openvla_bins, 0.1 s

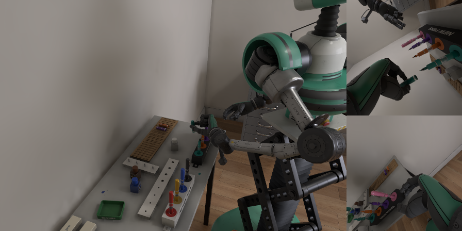R 279 5 1362, -71 59 -38, -52 -7 85, 27, tips 15 26 124, 24 68 125, 6 67 125, -10 40 66, -22 39 60. L 91 42 1165, -81 -14 58, -57 46 -69, 4, tips 15 -33 123, 16 -60 124, 7 -45 63, -10 -43 56, -22 -42 51. Base. Camera 840, 0 -84 -54

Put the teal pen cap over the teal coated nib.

128 128 128 128 128 128 72 128 128 128 128 128 128 128 128 128 128 128 128 128 128 128 136 132 122 133 123 137 0 128 128 128 128 128 128 128 128 128 128 128 128 128 128 128 128 128 128
